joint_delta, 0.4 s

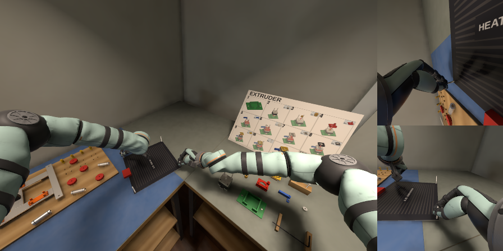R joints 86 38 -89 93 35 -27 119, 550 88 38, -9 66 -75, 96 26 12, 0, tips 12 34 104, 17 42 105, 3 43 104. L joints 106 55 -122 90 83 -94 104, 583 378 37, -23 66 -72, -94 -33 0, 0, tips 13 -34 105, 18 -43 106, 4 -42 104. Torso joints 197. Base. Head 5 25. Camera 186 9 511, 81 8 -58, 8 -100 -2

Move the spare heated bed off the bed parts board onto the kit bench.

R494497502495495502498500t502510496i500493497m501497498 L494494501492497503499500t499489496i499506498m500505497 B500500500
